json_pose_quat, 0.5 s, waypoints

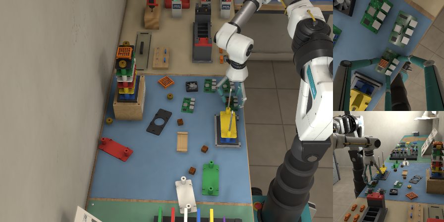R 238 -285 18, 0 0 -100, -100 2 0, 57, tips 0 -32 198, 33 17 199, -32 17 199. Base. Camera 435 868 1283, 5 -65 -76, -100 -4 -2
{"arm": {"position": [0.238, -0.285, 0.018], "rotation": [0.001, 0.701, -0.713, -0.001], "gripper": 0.057, "thumb": [0.000, -0.032, 0.198], "index": [0.033, 0.017, 0.199], "middle": [-0.032, 0.017, 0.199]}, "base": [0.000, 0.000, 0.000]}

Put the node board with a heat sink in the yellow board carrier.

{"arm": {"position": [0.256, -0.282, 0.111], "rotation": [0.001, 0.701, -0.713, 0.000], "gripper": 0.042, "thumb": [0.000, -0.029, 0.197], "index": [0.021, 0.013, 0.197], "middle": [-0.019, 0.013, 0.197]}}
